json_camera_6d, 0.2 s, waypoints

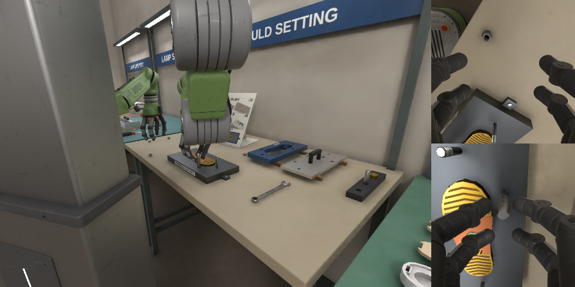R -73 45 758, 4 95 29, -80 21 -57, 19, tips 18 -18 147, 18 17 147, -18 17 147, -18 -17 146. L -281 -40 949, 4 96 29, 28 -29 92, 70, tips 18 43 147, 18 -43 147, -18 -43 147, -18 43 147. Base. Camera 325, -3 -96 -29
{"right": {"position": [-0.073, 0.045, 0.758], "rotation": [0.600, 0.214, -0.770, -0.799, 0.205, -0.565], "gripper": 0.019, "thumb": [0.018, -0.018, 0.147], "index": [0.018, 0.017, 0.147], "middle": [-0.018, 0.017, 0.147], "ring": [-0.018, -0.017, 0.146]}, "left": {"position": [-0.281, -0.040, 0.949], "rotation": [-0.960, -0.045, 0.277, 0.278, -0.287, 0.917], "gripper": 0.070, "thumb": [0.018, 0.043, 0.147], "index": [0.018, -0.043, 0.147], "middle": [-0.018, -0.043, 0.147], "ring": [-0.018, 0.043, 0.147]}, "base": [0.000, 0.000, 0.000]}

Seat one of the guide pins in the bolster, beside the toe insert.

{"right": {"position": [-0.074, 0.028, 0.754], "rotation": [0.601, 0.215, -0.770, -0.799, 0.206, -0.565], "gripper": 0.019, "thumb": [0.018, -0.018, 0.147], "index": [0.018, 0.018, 0.147], "middle": [-0.018, 0.017, 0.147], "ring": [-0.018, -0.017, 0.147]}, "left": {"position": [-0.281, -0.040, 0.949], "rotation": [-0.960, -0.045, 0.277, 0.278, -0.288, 0.916], "gripper": 0.070, "thumb": [0.018, 0.043, 0.147], "index": [0.018, -0.044, 0.147], "middle": [-0.018, -0.043, 0.147], "ring": [-0.018, 0.042, 0.147]}, "base": [0.000, 0.000, 0.000]}
